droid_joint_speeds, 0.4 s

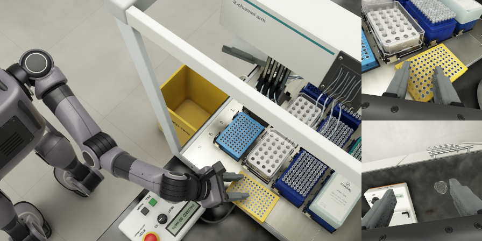R joints 134 41 -116 64 -63 109 -161, 485 -363 152, 0 0 -100, 0 100 0, 94. L joints 68 -10 16 55 122 75 38, 695 370 30, 53 66 -54, 78 -62 0, 41. Torso joints 256. Camera 770 51 1041, -29 33 -90, 76 65 -1

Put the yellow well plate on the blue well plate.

[0.00, 0.00, 0.00, 0.00, 0.00, 0.00, 0.00, 0.00, 0.47, 0.03, -0.06, -0.99, -0.35, 0.21, 0.89, 0.52, 0.000]
